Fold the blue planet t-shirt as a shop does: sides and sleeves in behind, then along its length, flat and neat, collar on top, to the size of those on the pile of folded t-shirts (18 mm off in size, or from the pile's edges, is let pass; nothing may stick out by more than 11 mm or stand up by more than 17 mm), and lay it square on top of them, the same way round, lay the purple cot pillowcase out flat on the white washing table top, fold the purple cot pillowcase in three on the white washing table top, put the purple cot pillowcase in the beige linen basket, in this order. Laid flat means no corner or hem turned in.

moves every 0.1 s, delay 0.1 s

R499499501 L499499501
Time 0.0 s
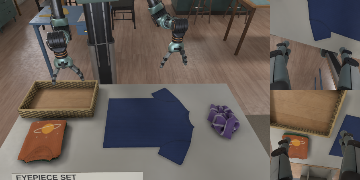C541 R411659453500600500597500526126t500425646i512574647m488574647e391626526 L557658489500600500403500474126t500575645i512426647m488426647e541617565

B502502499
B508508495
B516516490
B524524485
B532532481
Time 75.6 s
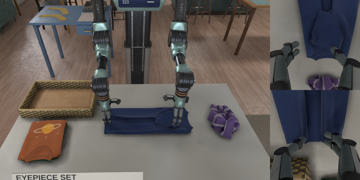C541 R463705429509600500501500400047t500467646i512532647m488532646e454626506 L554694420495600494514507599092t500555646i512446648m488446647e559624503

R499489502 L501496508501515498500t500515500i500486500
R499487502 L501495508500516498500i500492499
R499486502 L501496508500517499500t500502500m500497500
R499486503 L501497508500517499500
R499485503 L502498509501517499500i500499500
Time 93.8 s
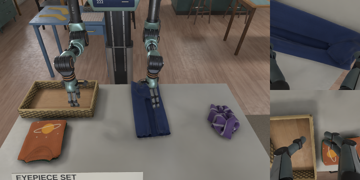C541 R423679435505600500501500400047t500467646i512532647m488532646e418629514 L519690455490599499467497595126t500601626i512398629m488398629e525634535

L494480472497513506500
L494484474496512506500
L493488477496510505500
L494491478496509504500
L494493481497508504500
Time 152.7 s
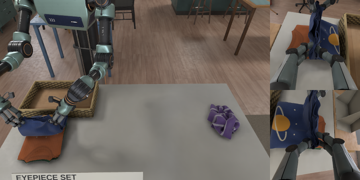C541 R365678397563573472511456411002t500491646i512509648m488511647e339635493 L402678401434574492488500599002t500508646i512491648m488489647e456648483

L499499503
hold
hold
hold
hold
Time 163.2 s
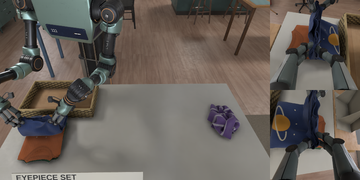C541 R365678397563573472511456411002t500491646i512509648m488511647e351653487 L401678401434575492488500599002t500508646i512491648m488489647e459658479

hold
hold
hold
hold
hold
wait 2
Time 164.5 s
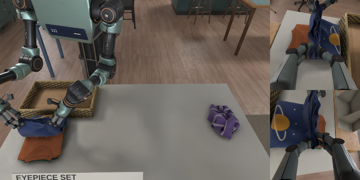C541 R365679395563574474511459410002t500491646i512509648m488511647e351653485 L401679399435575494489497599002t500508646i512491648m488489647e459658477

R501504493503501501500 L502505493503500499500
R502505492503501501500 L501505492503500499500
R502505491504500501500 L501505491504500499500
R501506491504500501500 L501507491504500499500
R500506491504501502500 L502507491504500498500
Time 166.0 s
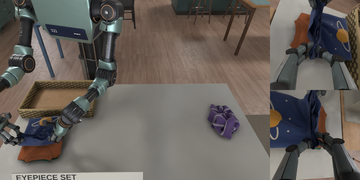C541 R366690381559580489512478403002t500491646i512509647m488511647e351641466 L403690386440580511489479597002t500508646i512491648m488489647e461654456

R501505494502501501500 L501506494503500498500
R501505495502501501500 L501506494503501499500
R501505496502500501500 L501505495503501499500
R501505496502500501500 L501505496503500499500
R501504496502500501500 L500504496503500499500
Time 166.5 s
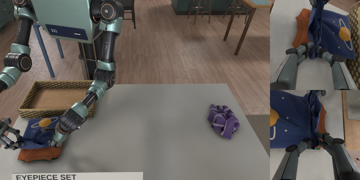C541 R366694378557582492511483402002t500491646i512509647m488511647e350636461 L403694382443580516489473596001t500508646i512491648m488489647e461652449

R500503497 L500504497502500499500
R500503498501500500500 L500503497502500499500
R500502499501501500500 L501503498502500499500
R500501500
hold
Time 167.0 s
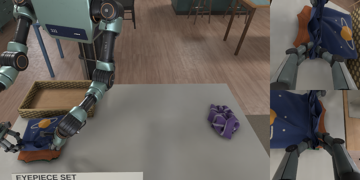C541 R366696376557582494511486402002t500491646i512509647m488511647e349631457 L403696380444580520489469594001t500508646i512491648m488489647e460650445

hold
hold
hold
R500497502 L500498502499500500500
R500495504499499500500 L500496504498500501500
R500494506497499500500 L500494506497500501500
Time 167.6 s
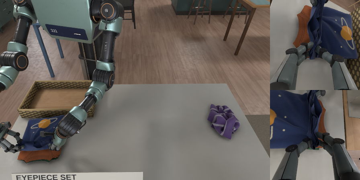C541 R366696376557582494511485402002t500491646i512509647m488511647e349631456 L403696381444581519489470595001t500508646i512491648m488489647e460650446

R500493507497500499500 L500493507497500502500
R500493508497500499500 L500493508497499502500
R500492507496500499500 L500492508497499502500
R500492508496500499500 L499492508496499502500
R499491509496500499500 L499491508496500502500
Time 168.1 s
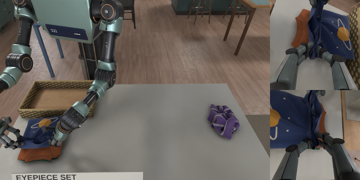C541 R366693379558581489511479403002t500491646i512509647m488511647e350637462 L403692384441580514489475596001t500508646i512491648m488489647e461652451

R499491510496499499500 L499491510496499502500
R500490511496499499500 L499490510495499502500
R500490511496500499500 L499491511495499503500
R499490511496500499500 L499490511495500503500
R499490511495500498500 L500490511495500503500
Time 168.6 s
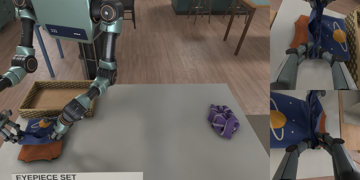C541 R366688384559579484511472405002t500491646i512509647m488511647e352644470 L402688388438578506488483598001t500508646i512491648m488489647e462655459

R499489511494499498500 L499489512495499503500
R499490512494499499500 L499490513496499503500
R499489513494499499500 L499489513496500503500
R499489513494500499500 L499489512495500503500
R499489512495500498500 L499490512495500503500
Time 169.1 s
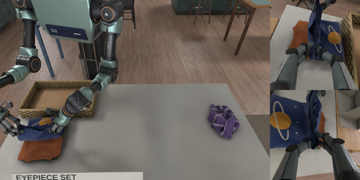C541 R365684389561576478512464408002t500491646i512509648m488511647e352649478 L402684393435576500488489599002t500508646i512491648m488489647e463658467

R499490512495500498500 L499490512496499502500
R498491512495499499500 L499490512496500502500
R499491511495499499500 L499491511496500502500
R499492510496499499500 L499492510496500503500
R499493509497500499500 L499493509
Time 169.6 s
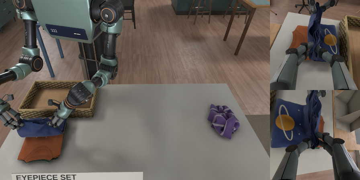C541 R364678395563572471511454412002t500491646i512509648m488511647e351653486 L401679399431572493488497599002t500508646i512491648m488489647e462659476

R500494508497500499500 L500494508498500502500
R500495504 L500496505
hold
L500499501
R501500501
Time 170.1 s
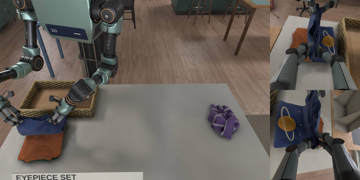C541 R364676397563571468511452413002t500491646i512510648m488511647e350654489 L401677401430571492488500599002t500508646i512491648m488489647e462659480

hold
hold
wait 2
R500499500
R500499499 L501499499 B499500500
R500499498 L501499498 B498499500
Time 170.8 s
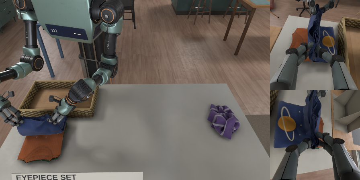C541 R364677397563571469511452413002t500491646i512510648m488511647e350654489 L401677401430571492488499599002t500508646i512491648m488489647e462659480

R501499497 L501499497 B496498500
R502498496 L501499496 B494497500
R501498494 L501498494 B493497500
R501498493 L501498493499499500500 B492497500
R501499491 L502499491 B491496499
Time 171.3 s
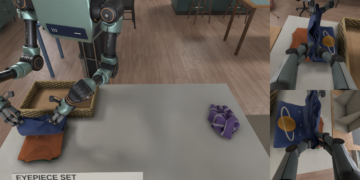C541 R364677397563571469511452413002t500491646i512510648m488511647e350653489 L401677401430571492488499599002t500508646i512491648m488489647e462659479

R502500489 L502500489 B490496499
R502499489 L502499488 B489495500
R502499488 L502499488 B488495500
R502498487 L502499488 B487494500
R502498486 L502499486 B486494499
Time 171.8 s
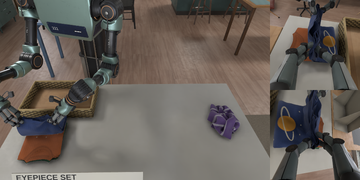C541 R364677396563571469511452413002t500491646i512510648m488511647e350651490 L401677401430571491487500599002t500508646i512491648m488489647e464659479

R502499485 L502499485 B485494499
R502499485 L503498485 B485494499
R502499484 L503499485 B484493500
R503499484 L503499484 B484493500
R503499484 L502499483 B484493500
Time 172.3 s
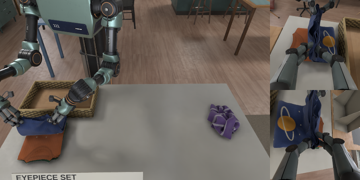C541 R364677396563571468511452413002t500491646i512510648m488511647e349647491 L401677401430571491487500599002t500508646i512491648m488489647e465657480

R502498484 L502499484 B484493499
R502499483 L503499483 B483493499
R502499483 L502498483 B483493499
R502498484 L502498484 B484493500
R502498484 L503499484 B484493500
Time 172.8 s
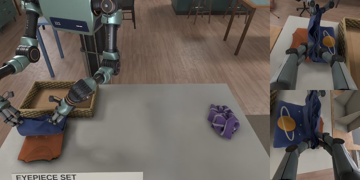C541 R364677397563571468510452413002t500491646i512510648m488511647e348641492 L401677401430571491488500599002t500508646i512491648m488489647e465655480

R502499484 L503499485 B485494500
R503499485 L502499485 B485494499
R503498486 L502499486 B486494499
R502498487 L502499486 B486494500
R501498488 L502498488 B487495500
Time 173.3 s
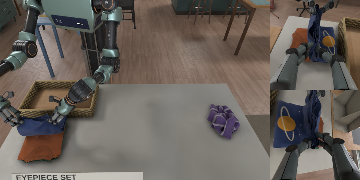C541 R364677396563571468510452413002t500491646i512510648m488511647e346634493 L401677401430571491488500599002t500508646i512491648m488489647e465652481

R501499489 L502499489 B488495500
R502499490 L502499490 B490495499
R501498491 L501499491 B491496500
R500499493 L501498492 B492497500
R501499494 L501499493 B493497500
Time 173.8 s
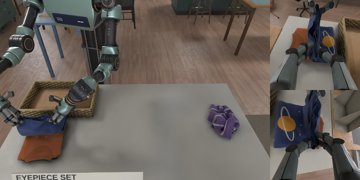C541 R364677397563571468510452413002t500491646i512510648m488511647e344626493 L401677401430570491488500599002t500508646i512491648m488489647e464649482

R502498496 L502499495 B494497499
R501498497 L501499497 B495498500
L500499499
R500498501 L500499500 B499500500
hold
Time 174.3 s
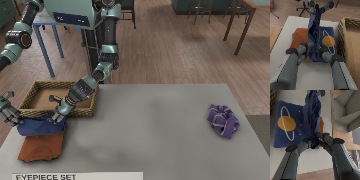C541 R364677397563571468510452413002t500491646i512510648m488511647e343620492 L401677402430571491488500599002t500508646i512491648m488489647e464648483

R500499501500499500500 L500499500
hold
hold
hold
hold
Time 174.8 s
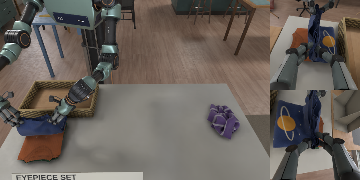C541 R364677396563571469511452413002t500491646i512510648m488511647e342618492 L401677401430571491488500599002t500508646i512491648m488489647e464648482

hold
R500496505 L500497504
R500493508501500500500 L500494507499500499500
R500491511502500500500 L499491510498500498500
R500490512502500500500 L499490511498500498500
